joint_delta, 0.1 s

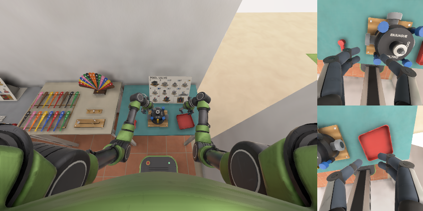R joints 11 7 89 40 -99 89, 512 -232 982, 1 0 -100, -8 -100 0, 35, tips 0 -27 146, 12 26 147, -12 26 147. L joints -9 9 84 38 -85 98, 526 86 964, 4 3 -100, 1 -100 -3, 46, tips 0 32 145, 12 -31 147, -12 -31 147. Torso joints 830. Base. Head 0 60. Camera 100 0 1819, 50 0 -87, 0 -100 0

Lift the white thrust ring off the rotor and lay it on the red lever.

R500500500500500500501t500500500i500500501m500500501 L424553448497531573501t500500500i500500500m500500500 B500500500 E499500
